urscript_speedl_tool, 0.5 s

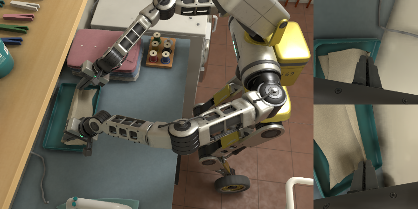R -332 1029 726, -72 68 -14, -69 -72 5, 2. L -351 1028 495, -72 69 6, -68 -73 6, 3. Base. Camera 1089, -2 85 52, 100 2 0

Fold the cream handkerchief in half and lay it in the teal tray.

speedl(in_tool([-0.020, 0.013, 0.088, -0.19, 0.01, -0.02]), a=5) # right
rq_move(248) # right
speedl(in_tool([0.000, 0.013, 0.091, -0.20, 0.00, 0.01]), a=5) # left
rq_move(247) # left
set_base([0.000, 0.000, 0.000])
